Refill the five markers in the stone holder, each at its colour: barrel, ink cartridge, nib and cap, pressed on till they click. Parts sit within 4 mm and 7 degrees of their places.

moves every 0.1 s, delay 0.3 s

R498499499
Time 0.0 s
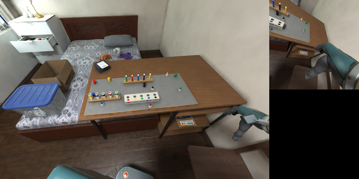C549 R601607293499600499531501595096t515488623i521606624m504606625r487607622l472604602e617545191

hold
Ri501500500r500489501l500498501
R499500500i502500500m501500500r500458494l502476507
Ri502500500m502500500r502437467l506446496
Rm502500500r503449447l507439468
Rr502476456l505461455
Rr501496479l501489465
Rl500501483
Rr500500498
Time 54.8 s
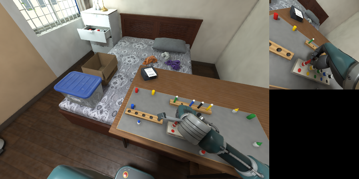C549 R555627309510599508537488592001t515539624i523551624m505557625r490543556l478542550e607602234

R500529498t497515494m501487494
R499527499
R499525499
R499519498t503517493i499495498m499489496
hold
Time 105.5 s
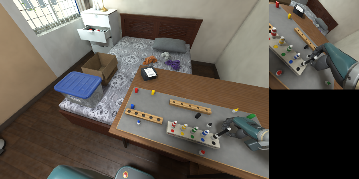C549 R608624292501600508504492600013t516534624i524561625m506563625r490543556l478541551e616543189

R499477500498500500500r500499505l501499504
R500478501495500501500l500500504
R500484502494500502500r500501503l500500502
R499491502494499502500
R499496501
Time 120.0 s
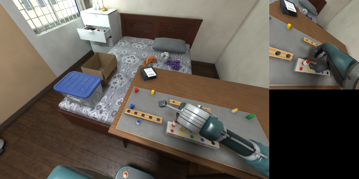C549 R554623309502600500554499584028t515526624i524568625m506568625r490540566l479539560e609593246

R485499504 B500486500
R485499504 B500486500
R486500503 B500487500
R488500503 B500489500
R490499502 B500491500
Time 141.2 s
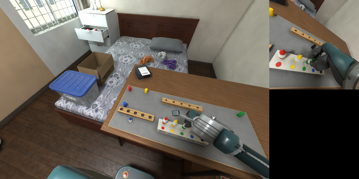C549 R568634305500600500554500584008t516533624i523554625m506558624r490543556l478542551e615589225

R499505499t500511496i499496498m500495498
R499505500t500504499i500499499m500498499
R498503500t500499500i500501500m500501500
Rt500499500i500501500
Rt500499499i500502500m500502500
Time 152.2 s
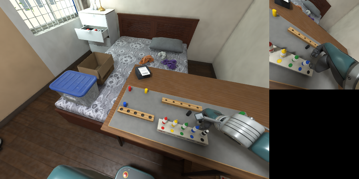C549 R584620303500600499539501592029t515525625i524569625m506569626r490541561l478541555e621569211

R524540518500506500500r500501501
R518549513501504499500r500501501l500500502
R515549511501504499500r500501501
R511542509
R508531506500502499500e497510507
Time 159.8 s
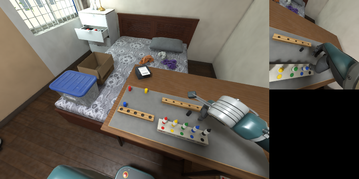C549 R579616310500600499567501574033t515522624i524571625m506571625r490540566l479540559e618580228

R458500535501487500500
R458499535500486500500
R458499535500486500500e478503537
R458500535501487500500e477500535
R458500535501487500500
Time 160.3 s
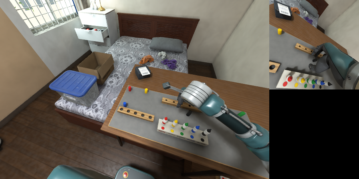C549 R556617329500600499546501589034t515522624i523571625m506571625r490540566l479539559e608588253

R457500534501486500500
R458500534501486501500
R459504534500486501500
R459509534500486500500
R460515534501487500500e469499523
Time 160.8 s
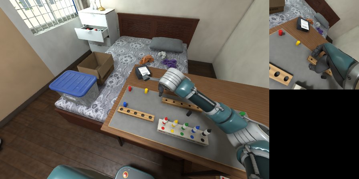C549 R534617348500600499522501598034t515522624i523571625m506571625r490540566l479539559e593589272

R461521532501489501500e469500520
R463525530501489501500
R465529529501489500500
R466531529501489500500
R465531529501489500500
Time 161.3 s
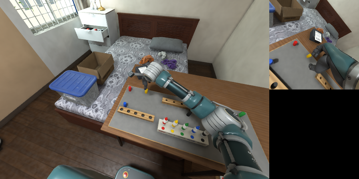C549 R512624366500600498498502600034t515522624i523571625m506571625r490540566l479539559e577589286

R465531528501489501500e457495516
R466530527500489501500e456486516
R474523523501491500500e459485513
R481516517501494500500e464488507
R491509508e479494503
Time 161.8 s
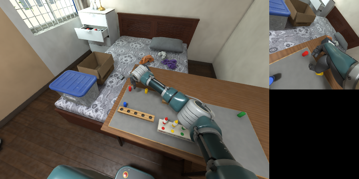C549 R494641382500600498476502597034t515522624i523571625m506571625r490540566l479539559e555589294

R498503502
hold
hold
hold
hold
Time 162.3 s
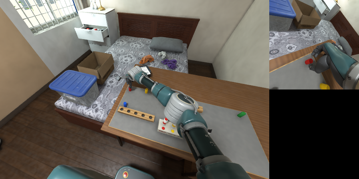C549 R487647388500600498469502595034t515522624i523571625m506571625r490540566l479539559e541584298

R500499498
R501499497
hold
hold
hold
R500507500501500500500
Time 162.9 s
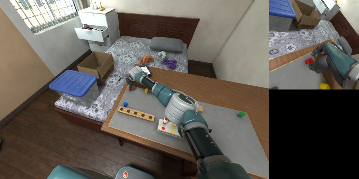C549 R487647388500600499469501595034t515522624i523571625m506571625r490540566l479539559e542584298

R501515500
R500518500
R500516500t500502500i500498500m500497500
R500511499t500505500i500496500m500495500
R500505498i500496500m500495500
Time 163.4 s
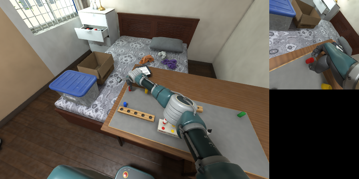C549 R487651388500600499469501595034t515522624i523571625m506571625r490540566l479539559e540586297

R500501498t500504500i500496500m500495500
Rt500504500i500496500m500495500
Ri500496500m500495500
R500497499t500504500i500495500m500495500
R501484498t500499500i500495500m500499500
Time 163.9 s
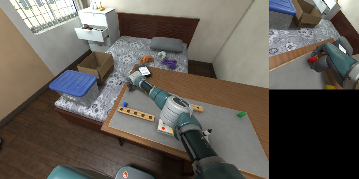C549 R487655389500600499469501595023t515527624i523566625m506565625r490540566l479539559e537588297

R502469496i500495500
R507457489t500504499i500499500m500497499e536478504
R514456479t501512497i500498499m500494498r500500498l500501499e547477502
R522464468500501500500t501517496i499496498m500492497r500500497l501500497e554489493
R527474460500503501500t501516496i499494498l501501497e554498487
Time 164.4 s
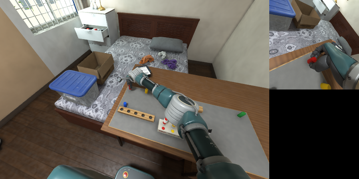C549 R488647388500600500469500595019t515527625i524560626m506562626r490540566l479539559e542586297

R530483456499504500500t501516495i499492497m499491496r500500497
R531488455499503500500t501516495r500500497l501500498
R531492454499503500500i498492497l500500498
R531492454499503500500r500500497l500500498
R531491454499503500500e541496472
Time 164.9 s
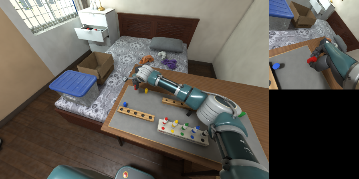C549 R501631369500600500473500596015t516531624i524560625m506561625r490540562l479540556e570580293

R531492454499503500500r500501497l500501498e539494470
R531492454
R531491454499502500500
R531491454499503500500r499501498l500501498
R530492455499503499500
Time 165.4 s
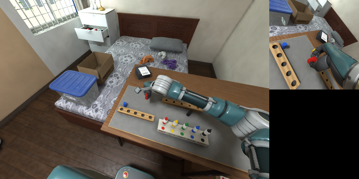C549 R519626345499600501479499598015t515531624i523561625m506560625r491540558l479540553e593579278

R530492455499503499500
R529492457499503500500r500502499e527486454
R524493463
R517495473499501500500
R508498486
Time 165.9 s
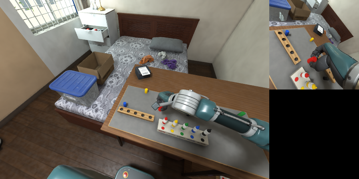C549 R536621322500600501484499599015t515531624i523561625m506560625r490541556l478542551e611576256

hold
R499500500
hold
hold
hold
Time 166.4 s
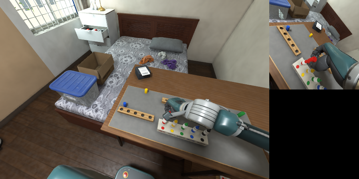C549 R542620312499600500486500599015t515531624i523561625m506560625r490543556l478542551e617572243

R498508499502501500500
R496517500503501500500
R497521499
R498519499
R499516499
R498512499
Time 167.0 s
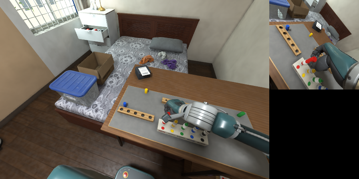C549 R542624312499600502486498599015t515531624i523561625m506560625r490543556l478542551e617574243

R498507499
hold
R499503499500500499500
hold
hold
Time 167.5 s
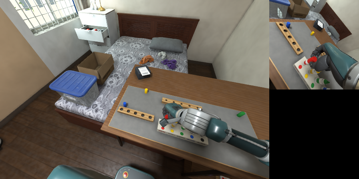C549 R542631312499600503486497599015t515531624i523560625m506560625r490543556l478542551e616578242

R500501499t500512496i499494498m500494497
Rt500504499i500498499m500498499
R499501499t500499500i500501500m500501500
Rt500499500i500502500m500501500
Rt500499500i500502500m500502500
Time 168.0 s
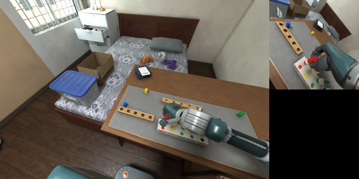C549 R542631313500600503486497599015t515530624i523560625m506560625r490543556l478542551e616578242

R499497500i500501500m500501500
R499484500t500497500i500503500m500503500
R497471503t500493500i500507500m500508500r500499502l501498502
R493466516500502500500t500494500i500507500r500498506l500498505e498485520
R489469531500504500500t500497500r500499505l500499504
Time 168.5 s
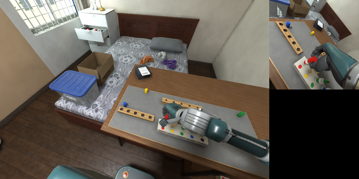C549 R542630312500600502486498599020t515528624i523563625m506563625r490543556l478542551e616578242

R486481543499506500500m501502500r500499503l500499503
R485493549499507500500r500498504l500500502
R484499551500508500500i500501500
R484502550500508500500l501500502e472502540
R484508549500507500500r500500502l501500502e470503537
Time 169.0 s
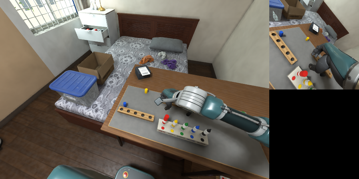C549 R538616327500600502493498600033t515522624i523570625m506571625r490541561l478539556e612573255

R485515548500507499500e469506533
R486523546500507499500r500501501l500500502
R487529543500506500500r500501501
R488534539501506500500
R489537538501506500500
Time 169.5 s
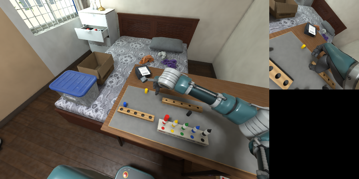C549 R530621354500600500507500600033t515523624i524571625m507571625r490539565l479539558e596575276

R489538537501506500500
R489536535500505499500e461511517
R491530529501504499500e465507514
R494522521501503500500
R497512510501502500500
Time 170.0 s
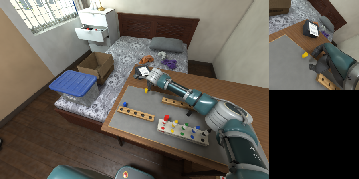C549 R523639375500600499518501598033t515523624i524571625m507571625r490540566l479539560e577583288

hold
hold
hold
hold
hold
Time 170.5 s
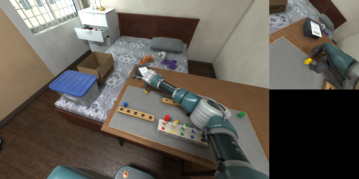C549 R521647383500600499522501598033t515523624i524571625m507571625r490540566l479539560e566586292

R499500500
R499500501
hold
hold
hold
R498507498
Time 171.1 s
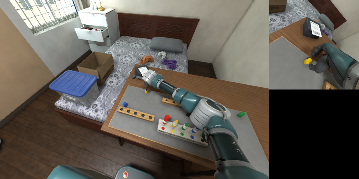C549 R521647383500600499522501598033t515523624i524571625m507571625r490540566l479539560e566586292

R497514497
R497518497
R498516498t500502500i500498500m500498500
R499512499t500505500i500496500m500495500
R499505500
R499502499t500504500i500496500m500495500
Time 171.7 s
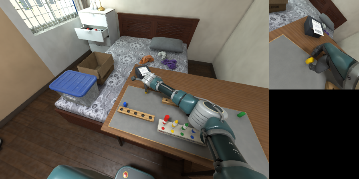C549 R521652383500600499522501598033t515523624i524571625m507571625r490540566l479539560e564588292

Rt500504500i500496500m500495500
Rt500504500i500496500m500495500
R500497499t500504500i500496500m500495500
R500486499t500499500i500496500m499500500
R500472498i500496501m500501500
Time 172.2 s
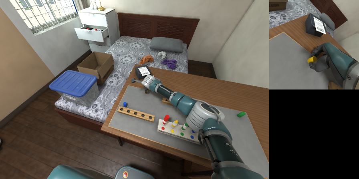C549 R521656383500600499522501598022t515528624i524566625m507564625r490540566l479539560e563590291

R501460493i500496500e516483502
R505455486t500506499i500500499m500497499e523480500
R510460475500502500500t501511497i499498498m500494498r500500498l500500498
R514468466500505500500t501516496i499496498m499492497r500500497l501500497
R517478459499506500500t502517495i499493498m499492497
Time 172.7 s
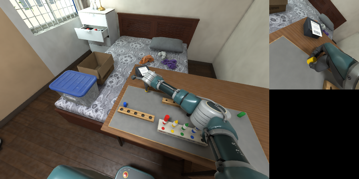C549 R522643381501600500522500598020t515527625i524560626m507563626r490540566l479539560e571583291

R519486456499507500500i499492497m499491496r500500497l501501497
R520491454499507500500r500500497e532498477
R520492453499506500500r500500497l500500498e531497476
R519492453499506500500t501516495i499493498r500500497l500500498e529498474
R519492453499506500500e527499473
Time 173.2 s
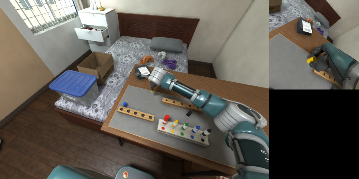C549 R530630364500600500530500595015t515531624i524561625m505562625r490540563l479540556e585581284

R519492454499506500500r500501497l500501498e526498472
R520493453499506500500e525497470
R520492453499506500500
R519492453499506500500i498493498r499501499l500501498
R519492454499506500500
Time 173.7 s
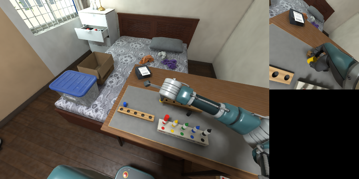C549 R541625339500600500540500591015t515531624i524561625m505561625r491540559l479540553e601580270

R518492456499506499500
R515494464499505499500r500501499
R510496474500504500500
R505498487t500513496i499494498m501493498r500501499
R500499496t500510497i499495498m501494498r500501499
